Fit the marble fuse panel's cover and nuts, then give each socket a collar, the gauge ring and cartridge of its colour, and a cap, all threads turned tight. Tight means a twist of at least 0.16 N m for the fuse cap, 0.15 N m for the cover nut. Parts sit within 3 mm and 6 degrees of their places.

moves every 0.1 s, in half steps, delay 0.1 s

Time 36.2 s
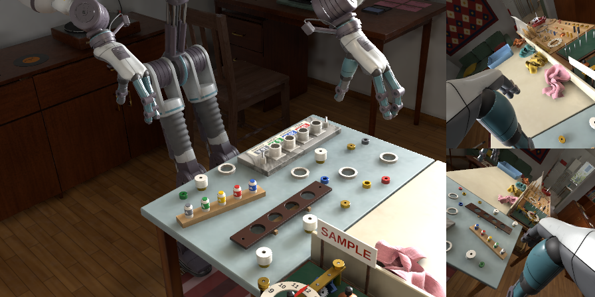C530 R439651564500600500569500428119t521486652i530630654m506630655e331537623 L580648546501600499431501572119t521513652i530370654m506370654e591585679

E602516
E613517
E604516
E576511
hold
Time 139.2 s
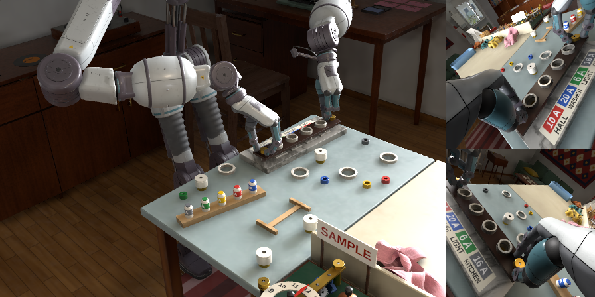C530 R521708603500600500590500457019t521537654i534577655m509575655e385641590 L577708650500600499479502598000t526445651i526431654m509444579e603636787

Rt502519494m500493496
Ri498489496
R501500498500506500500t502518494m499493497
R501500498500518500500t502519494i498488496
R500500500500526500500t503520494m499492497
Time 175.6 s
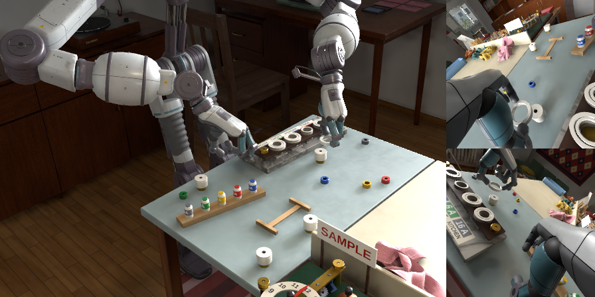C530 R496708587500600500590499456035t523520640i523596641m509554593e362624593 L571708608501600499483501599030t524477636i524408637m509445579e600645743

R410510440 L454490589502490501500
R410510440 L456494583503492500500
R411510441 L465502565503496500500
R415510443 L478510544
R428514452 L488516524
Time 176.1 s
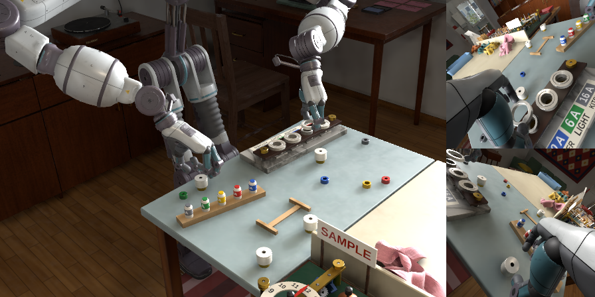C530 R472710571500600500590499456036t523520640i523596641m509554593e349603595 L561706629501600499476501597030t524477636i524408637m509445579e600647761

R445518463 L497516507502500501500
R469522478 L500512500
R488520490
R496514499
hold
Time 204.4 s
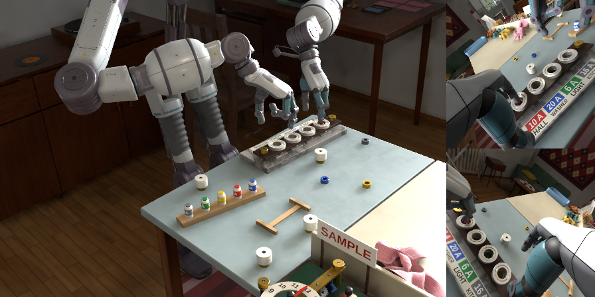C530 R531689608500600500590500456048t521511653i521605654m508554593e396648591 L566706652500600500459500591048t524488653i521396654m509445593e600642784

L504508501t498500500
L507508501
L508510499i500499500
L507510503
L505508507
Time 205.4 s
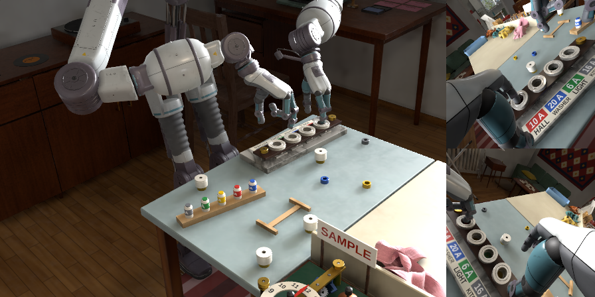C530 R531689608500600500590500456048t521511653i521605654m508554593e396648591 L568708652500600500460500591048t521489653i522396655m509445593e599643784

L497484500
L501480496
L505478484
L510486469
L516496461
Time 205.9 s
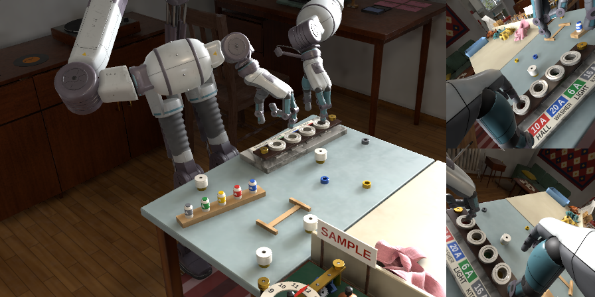C530 R531689609500600500590500456048t521511653i521605654m508554593e396648591 L568704649500600499459501591048t521489653i521395655m509445593e600643782

L517502460e506502464
L515500466
L508498481
L502500494
hold
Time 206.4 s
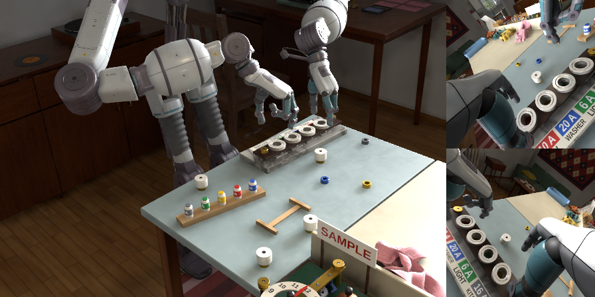C530 R531690608500600500590500456048t521511653i521605654m508554593e396648591 L571704641500600500459500591048t521489653i521395655m509445593e601643774

hold
R506490492t500501499i500498497 L510486498t500499499i500502498
R518484481t501505494i501494491 L523474493t501495494i501505492
R537502463t502509486i502492486 L551480482t502491486i502508487
R552532449t503511481i503491484 L577498472t502489481i503509483
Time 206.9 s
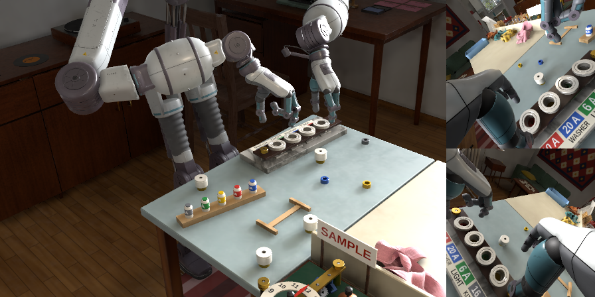C530 R533687607501600500590499456044t522513652i521601651m508554593e397648590 L574701640500600500459500591045t522487652i521398652m509445593e602642774

R560548438t502508485i503491489e548512498 L595510466t502492485i503509488
R566550435t501508493i502491495e551510498 L601514464t501492493i502509494
R564552434t500506498i501497499 L597524466t500494498i500504499
R562554437t499503500i500496500 L586534470t500497500i500504500
R562554437t499500500i500498500 L559546481e498504483
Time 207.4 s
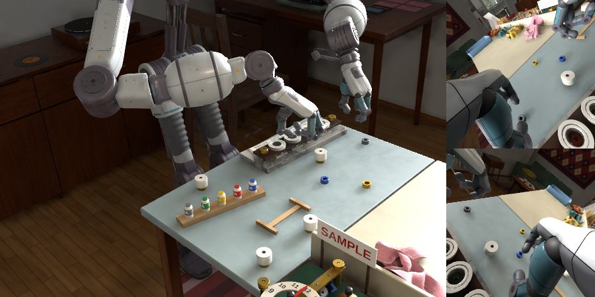C530 R549699591500600500590501456023t524527633i525587635m508554593e410651590 L597703632500600500460500592023t524473634i525412635m509445593e605638770

R560550438t500499500 L530554491e495510491
R549546449 L510544498t500498500
R535544464t501502499i501497499m500500499 L502530501t500499499i500502499m500500499
R519532480t500501500i500501500m500500501 L499512502t500500499i500500499m499500500
R506524492i500499500 Lt500501500
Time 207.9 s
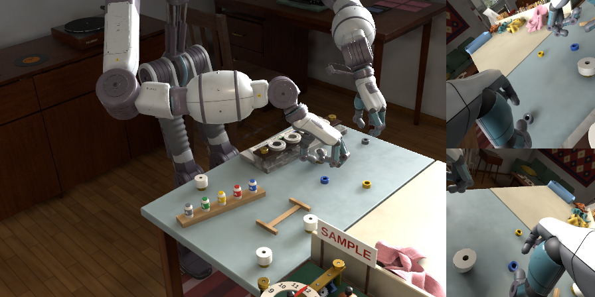C530 R563712577500600501590501456021t524528633i525585635m508554592e424654591 L606715629500600500460500592020t524470633i525414635m509445593e604640767

Rt500502500i500501500m500500501 Lt500499500i500499500
R502504501
Ri500501500
hold
hold
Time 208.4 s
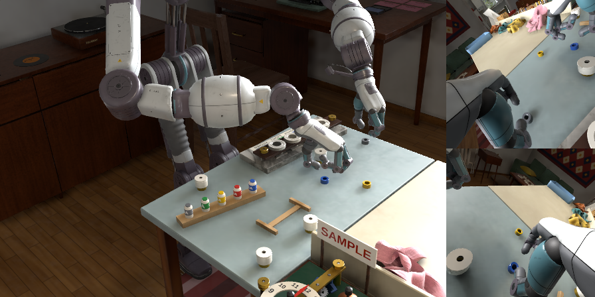C530 R564715576500600500590500456018t524531633i526585635m508554593e425655592 L606715629500600500460500591019t524470633i525414635m508445593e604641767

hold
R498514499
R498528499499500502500
R497532500
R500524500
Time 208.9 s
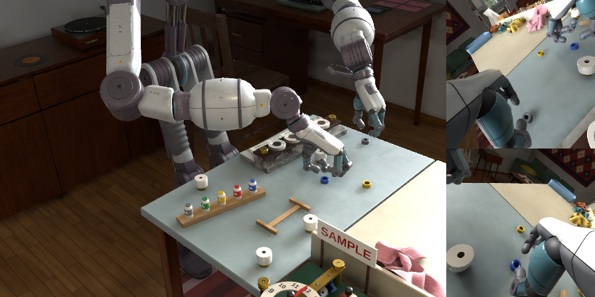C530 R564719576500600500590500456019t524531633i526586635m508554593e425656593 L606715629500600500460500591019t524470633i525414635m508445593e604641767

R500518500
R500514500
R498508499
hold
R500500500
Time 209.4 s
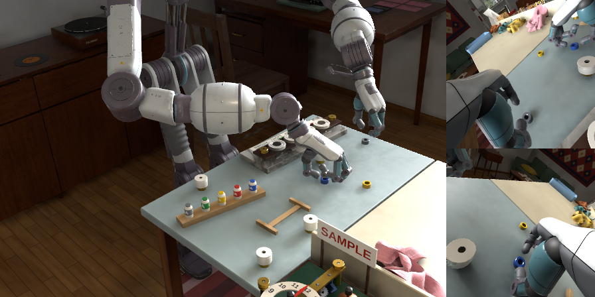C530 R564723575500600499590500456019t524531633i526586635m508554593e426658594 L606715629500600500460500591019t524470633i525414635m508445593e604641767

hold
Rt500501500i500499500
Rt500505500i500495500
hold
Ri501495500
Ri501495500
Rt500501500i501495500
Rt500501500i500495500
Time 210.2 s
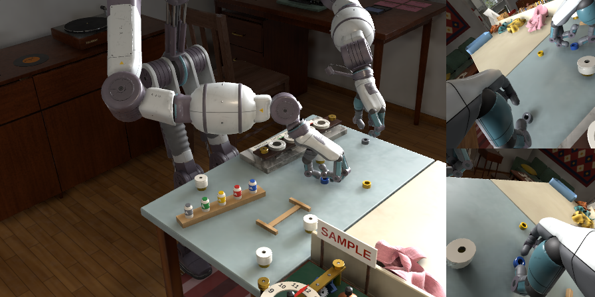C530 R564723575500600499590500456011t524536633i526580635m508554593e426658594 L606715629500600500460500591019t524470633i525414635m508445593e604641767

Rt500502500i500495500
Rt500503500i500496500
Rt499500500i500498500
Rt500501499i500499499m500500499
Rt500502498i500497498m500499496
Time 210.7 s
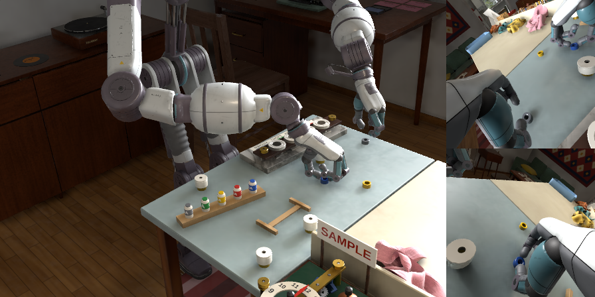C530 R564723576500600499590500456007t524537634i527574636m508554593e426658594 L606715629500600500460500591019t524470633i525414635m508445593e604641767

hold
Rt501504499i501496499m500500496
R500498500m500500496
R500490500m500500496
R500480503m500500496
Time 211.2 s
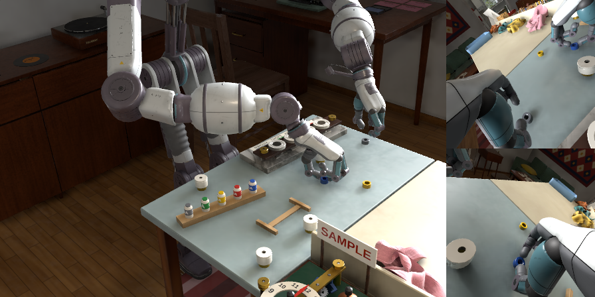C530 R564723576500600499590500456007t524537633i527574635m509554588e425658594 L606715629500600500460500591019t524470633i525414635m508445593e604641767

R499462514e496486489
R495452535m500500496
R494454565
R491468593502500501500
R491474606m500501498
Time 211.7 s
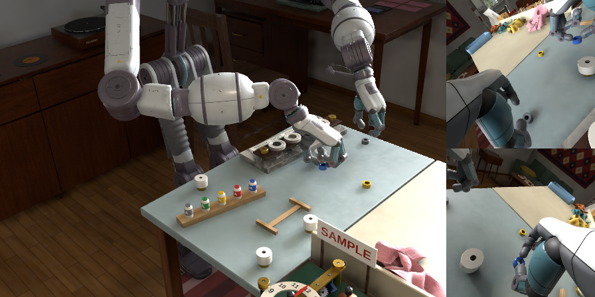C530 R563713583500600499590500456007t524537633i527574636m509554582e424656593 L606715629500600500460500591019t524470633i525414635m508445593e604640767

R490476608
R490478608e502520517
R488482606e506520518
R491480603e512522520
R492484599
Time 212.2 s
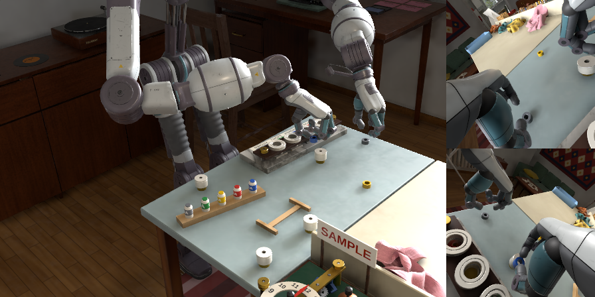C530 R560707612500600499590500455007t524537633i527574636m509555580e423662598 L606715629500600500460500591019t524470633i525414635m508445593e604641767

R491494581
R495504557
R496510530
R500512510
R500510500
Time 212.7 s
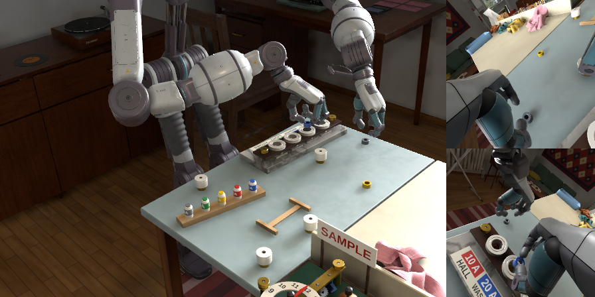C530 R558706630500600499590500455007t524537633i527574636m509555580e426668604 L606715629500600500460500591019t524470633i525414635m508445593e604641767

R500504500
hold
L500500500
hold
R501504498
R503508500
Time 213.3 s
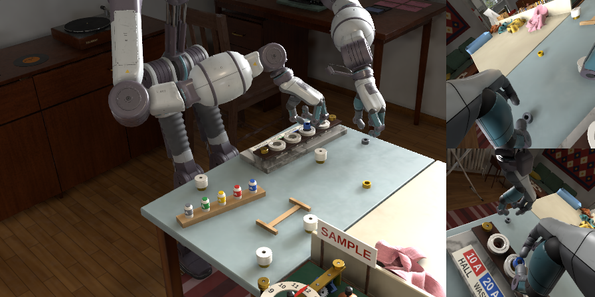C530 R558707631499600500590500456007t524537633i527574636m509555580e425668605 L606715629500600500460500591019t524470633i525414635m508445593e604641767

R502510501
R500510500
R500510500
R500510500
R499510502
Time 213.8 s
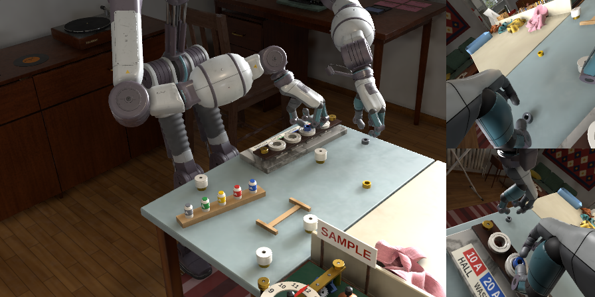C530 R558709630499600500590500456007t524537633i527574636m509555580e425669605 L606715629500600500460500591019t524470633i525414635m508445593e604641767

R499510502
R500506500
hold
R500500500
hold
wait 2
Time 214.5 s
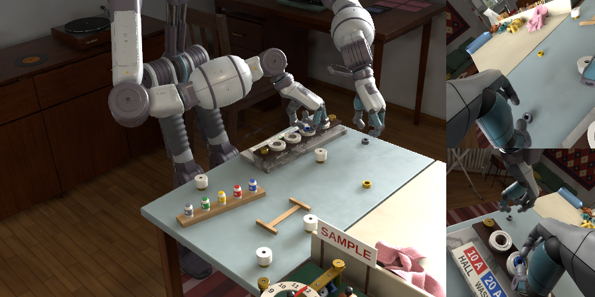C530 R558711631500600500590500456007t524537633i527574636m509555580e425669606 L606715629500600500460500591019t524470633i525414635m508445593e604641767

hold
hold
R500500500501500498500
R497500500503500497500
R497500500503500497500
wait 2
Rt500502499i500498499
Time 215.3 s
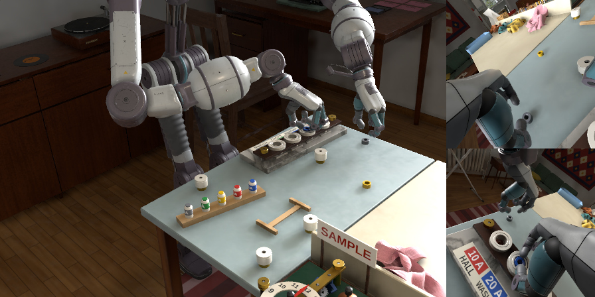C530 R557711631501600501590499456007t524537633i527574636m509555580e423670606 L606715629500600500460500591019t524470633i525414635m508445593e604641767

Rt500501500i500499500
Rt500499500i500501500
hold
Rt500498500i500502500
Rt500496500i499506500m500499505
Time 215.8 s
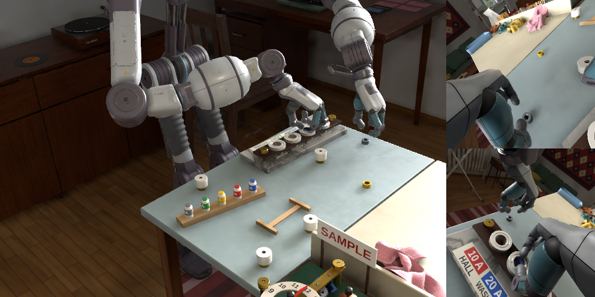C530 R558711631501600501590499456008t524536633i527574636m509555580e423670606 L606715629500600500460500591019t524470633i525414635m508445593e604641767

Rt500494500i499509500m500500507
Rt500494500i499510500m500500508
Rt500497500i499506500m500500507
Rm500500505
Rt500501500m500500504
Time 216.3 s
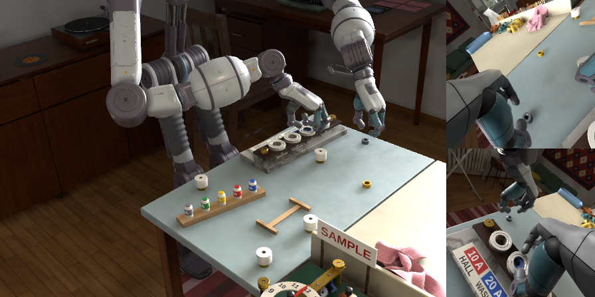C530 R558711631501600501590499456020t524530633i526585636m509554590e423670606 L606715629500600500460500591019t524470633i525414635m508445593e604641767

hold
hold
R500486503t500497500i500503500
R499470504t500494500i499507499
R491464511499500502500t499491505i498510504
R480470515t496490510i497511510
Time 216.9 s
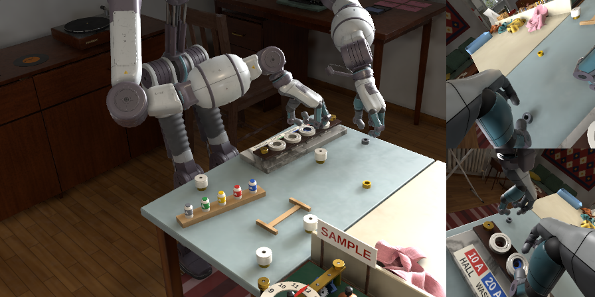C530 R558708631502600501590499456023t524528633i525588635m509554593e424669605 L606715629500600500460500591019t524470633i525414635m508445593e604641767

R469482519t496489515i497509514
R464492519t498490514i498509514
R462502518499500502500t501495509i499505509
R466506516i500503505
R478512511t502500501
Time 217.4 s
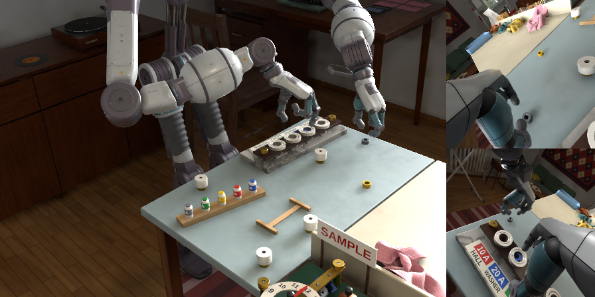C530 R550703636501600500590499455047t521513651i521605653m509554593e419669606 L606715629500600500460500591019t524470633i525414635m508445593e604641767

R492514504t501499501e491498498
R499514502t500498501
R500512500t499498501
R498510499
R497508497t499500500
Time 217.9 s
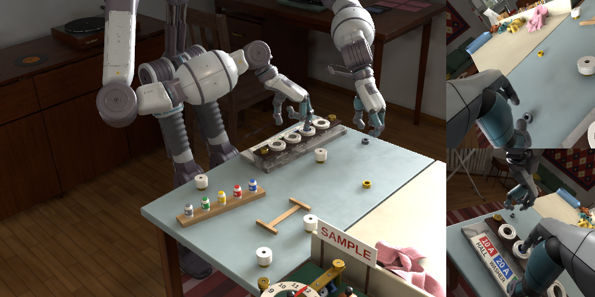C530 R547707637500600500590500456048t522511653i521605655m509554593e416669606 L606715629500600500460500591019t524470633i525414635m508445593e604641767

R494510495
R495512493
R501508493
R504500495
R501500498
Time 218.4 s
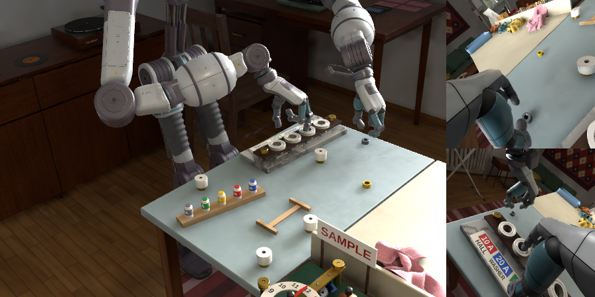C530 R546708636500600500590500456048t521512653i522605655m509554593e415669606 L606715629500600500460500591019t524470633i525414635m508445593e604641767

R496500502
R492500504i499501499
R493500505
R499492504
R505484504
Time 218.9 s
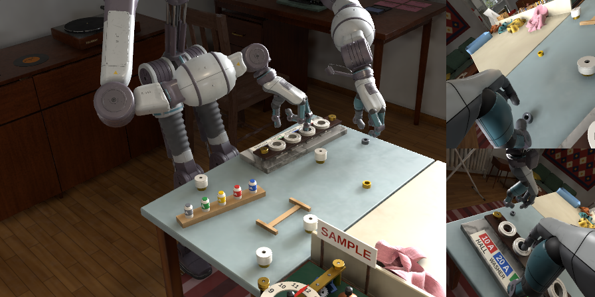C530 R545708637500600500590500456048t521512653i521606654m509554593e414669606 L606715629500600500460500591019t524470633i525414635m508445593e604641767

R517478498i500498500
R529480493i500499501
R538486485
R542494480
R539500480e535494492
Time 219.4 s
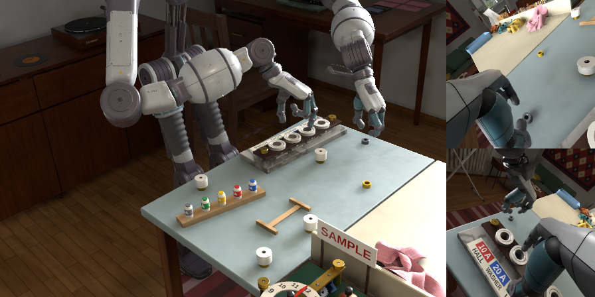C530 R551704635500600500590500456048t521512653i521605655m509554593e420669606 L606715629500600500460500591019t524470633i525414635m508445593e604641767

R535500482
R520500488
hold
hold
hold
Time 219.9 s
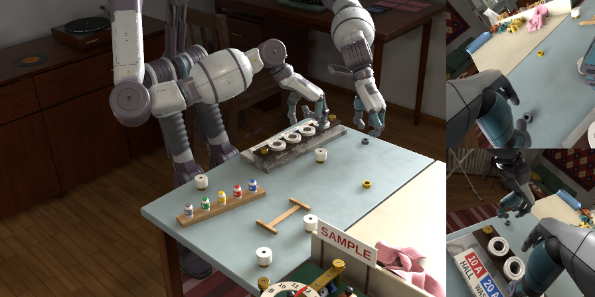C530 R558704632500600500590500456047t521512653i521604655m509554593e426668604 L606715629500600500460500591019t524470633i525414635m508445593e604641767

L501514498
L503528497
R500500500 L501532498
L501524498
L500520500
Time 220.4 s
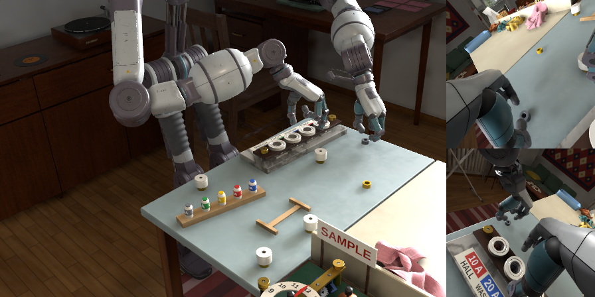C530 R558704632500600500590500456047t521512653i521604655m509554593e426668605 L606719629500600500460500591019t524470633i525414635m508445593e603643766

L497514500
L497506500
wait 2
Rt500499500i500502500
Rt500494501i500508501
Rt500485501i500516500
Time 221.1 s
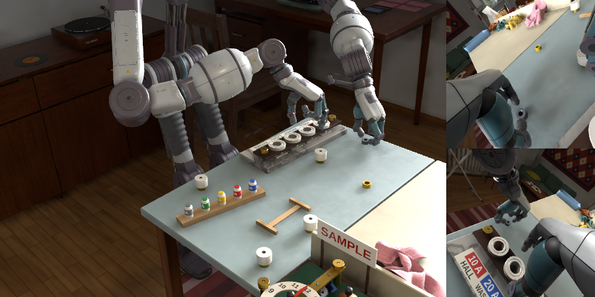C530 R558704632500600500590500456048t521511653i521605655m509554593e426668604 L606722629500600500460500591019t524470633i525414635m508445593e602644766

Rt501481500i501521498
Rt500481498i501516497
hold
hold
hold
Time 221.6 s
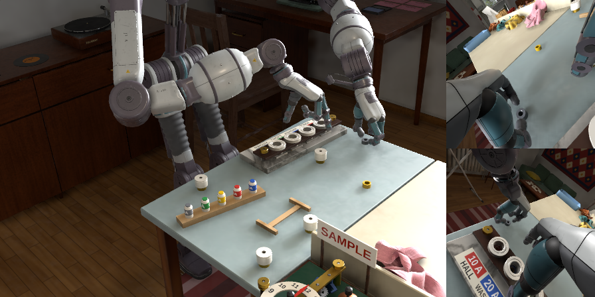C530 R558704632500600500590500456083t521488652i522628653m509554593e426668604 L606722629500600500460500591019t524470633i525414635m508445593e602644766

Ri500501500
Rt500507501i500491502 Lt500497500i500502500
Rt500511501i500487502 Lt500495500i501504500
Rt500513501i500485501
Rt500511500i500488500 Li501504500
Rt500511500i500489500 Li500504500
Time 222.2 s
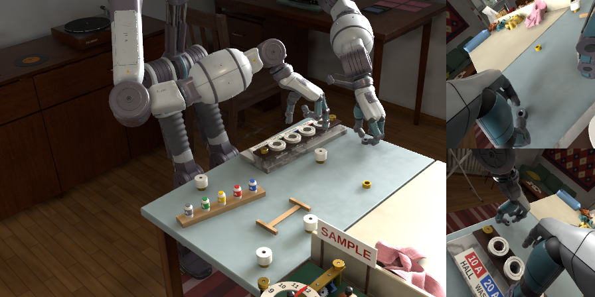C530 R558704632500600500590500456065t521499653i522614655m509554593e426668604 L606722629500600500460500591013t524465633i526418635m508445593e602644766

Rt500511500i500489500 Lt500499500i500504500
Rt500511500i500489500 Lt500498500i500504500
Rt500512500i500489500 Lt500497500i500504500
Rt500511500i500489500 Li500504500
Rt500510500i500489500 Lt499497500i500504500
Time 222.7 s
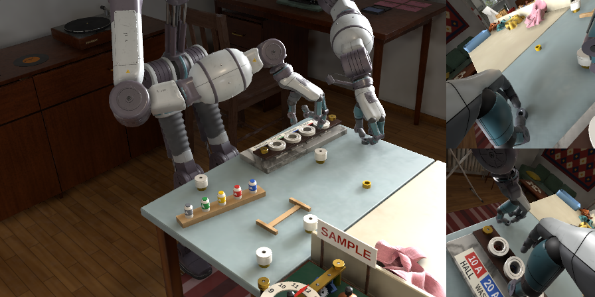C530 R558704632500600500590500456040t521515653i522598655m509554593e426668604 L606722629500600500460500591008t525462633i526423635m508445593e602644766

Rt500509500i500495500 Lt500497500i501504500
Rt500509500i501495500 Lt500500499i500501499
Rt500500499 L500502500t501498498i501502498m501500496
Rt500498500i500499500 Li500502498
Rt500501500i500499500 Lt500496499i500504499
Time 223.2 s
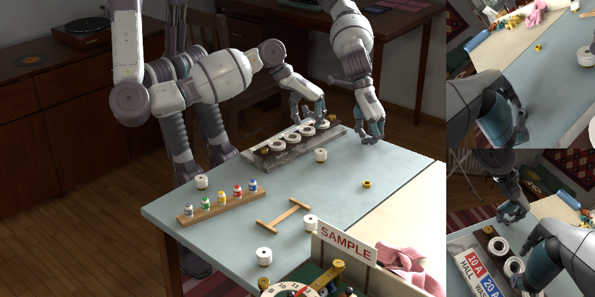C530 R558704632500600500590500456025t521526653i523588655m509554593e426668604 L606723629500600500460500591007t524462633i527425635m508445591e602644766

Rt500500501 Lm500500496
Rt500504499i500495499m500500498 Lm500500496
Rt500502500i500499500m500500501 Lt501496499m500500496
R497494497i500499500m500500501 Lm500500496
R492480491t500504500i500497500m500500499
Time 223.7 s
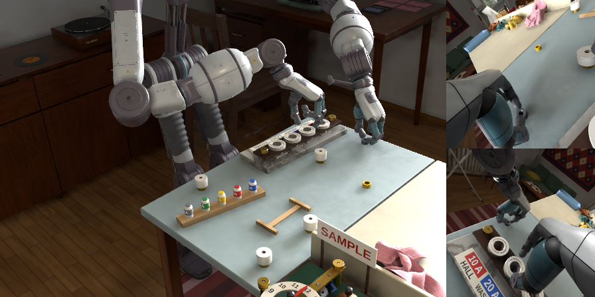C530 R558704632500600500590500456023t522527653i523586654m509554592e426668604 L606722628500600500460500591007t524462633i527425635m509445585e602644766

R479472475t500501500i500501500m500501500 Lm500500497
R457478455t500501500m500500501
R440492438m500500501 L500496500
R431498429e414458469 L498488499
R430500425e412450469 L497472497
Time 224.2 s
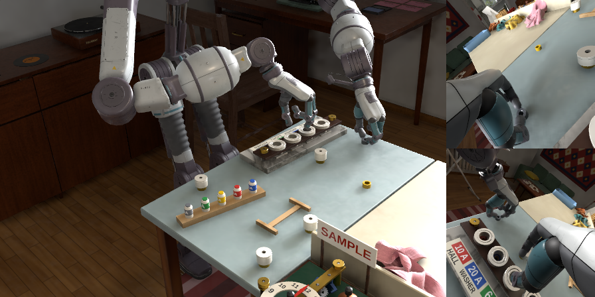C530 R547699621500600500590500456022t522529653i523587655m509554593e416664600 L606722629500600500460500591006t524462633i527425635m509445582e602644766

R428500424e411448474 L491452498
R427504425e411448479 L471444494
R428502426e414444482 L439450484
R428502424 L415462475
R428502424 L401478473
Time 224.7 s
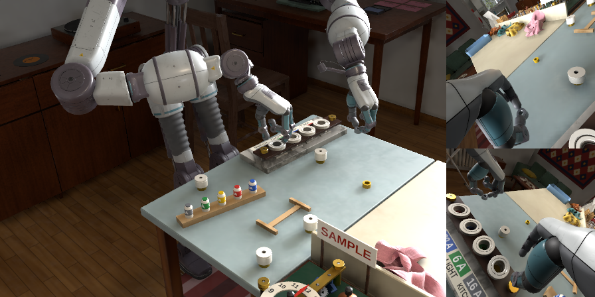C530 R528699601500600500590500456022t522529653i523587655m509554593e392649593 L597710626500600499460500591006t524462633i527425635m509445581e603642766

R428502424 L396488472e484528459
R430500425 L396490472e482528452
R428502426 L397490471e479530450
R427502425 L396492472e473532447
R428502424 L396490472e470534445
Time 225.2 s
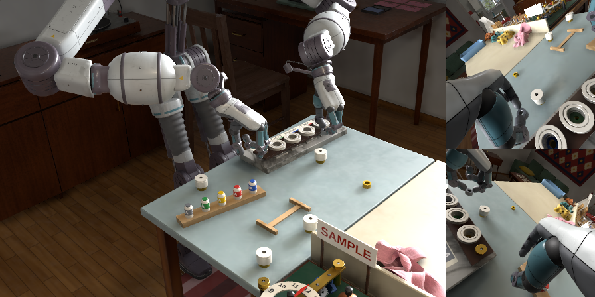C530 R509700581500600500590500456022t522529653i523587655m509554593e372633591 L569706619500600499459500591006t524462633i527425635m509445582e598649754

R428502424 L396490472e468532441
R428504426 L396492475
R430500425 L402490475
R428500426 L414496476
R427502425 L433506481
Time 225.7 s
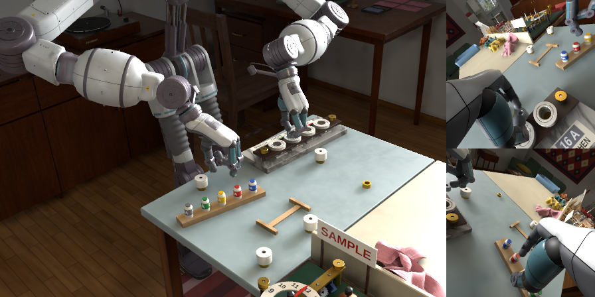C530 R490700560500600500590500456022t522529653i523587655m509554593e359615591 L542704611500600499459500591006t524462633i527425635m509445581e589658739

R430502425 L458512489e480512474
R430502428 L483516496
R438504434 L496512499
R449510446
R463516463
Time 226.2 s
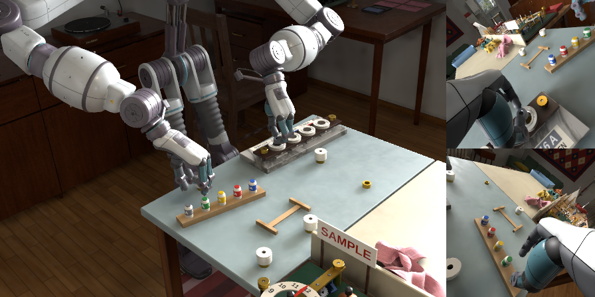C530 R472701541500600501590500456022t522529653i523587655m509554593e351603593 L534707609500600500459500591006t524462633i527425635m509445582e584662733

R481518479
R492516494
R498508499
hold
R502500501
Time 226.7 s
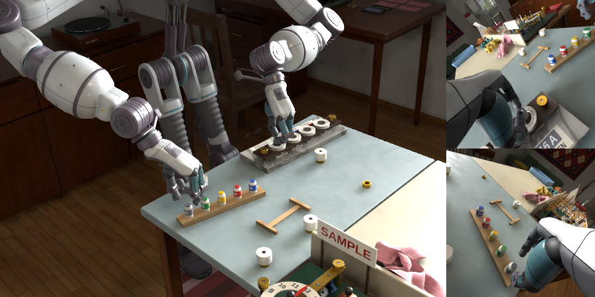C530 R468705537500600500590500456022t522529653i523587655m509554593e351602593 L534707609500600500459500591006t524462633i527425635m509445581e584662733

hold
L500502500
L499506502
L497508503
L497510503
